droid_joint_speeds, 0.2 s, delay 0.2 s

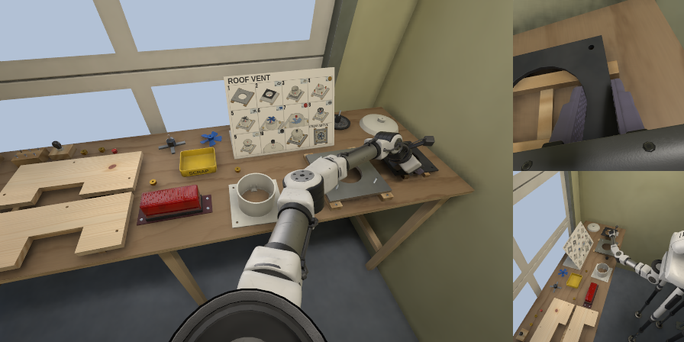R joints 19 73 76 47 -95 -41 -145, 751 -631 32, 5 -79 -61, -100 -6 0, 28. Torso joints 665. Base. Camera 249 -7 606, 68 -6 -73, -9 -100 0

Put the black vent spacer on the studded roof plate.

[-0.10, 0.23, 0.24, 0.21, -0.02, 0.00, -0.04, 1.00, -0.006, 0.000, 0.000, 0.00]
